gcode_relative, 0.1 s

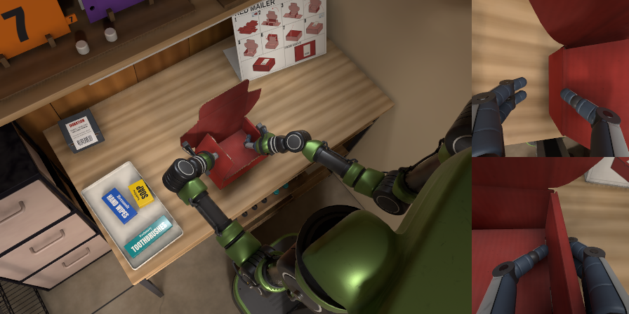R 570 -97 845, 73 -9 -67, 0 -99 14, 5, tips 0 -10 142, 12 13 147, -12 10 145. L 540 152 933, 28 -21 -94, -4 -98 20, 52, tips 0 24 142, 12 -45 147, -12 -45 147. Base. Camera 122 431 2094, 30 -31 -90, -59 -80 8

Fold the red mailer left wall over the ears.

T1 G91 G1 X0.0 Y0.0 Z0.0 A0.0 B0.0 C0.0 S0.5
T2 G91 G1 X0.0 Y0.0 Z0.0 A0.0 B0.0 C0.0 S79.5
T2 M100 (thumb) 0.0 3.9 -0.6
